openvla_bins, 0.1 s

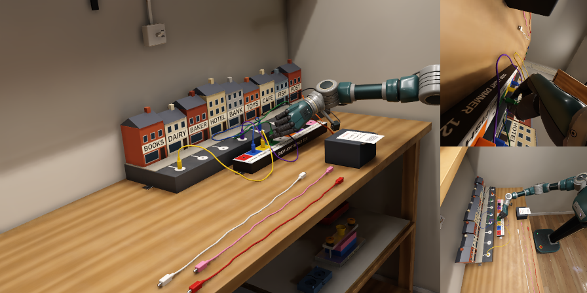R 167 -38 1590, -83 42 37, -24 34 -91, 0, tips 15 37 124, 16 58 125, 7 45 63, -10 43 56, -22 42 51. Base. Camera 550, -8 -94 -32

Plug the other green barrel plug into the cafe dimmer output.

129 130 130 129 127 130 0 128 128 128 128 128 128 128 128 128 128 128 128 128 128 128 128 128 128
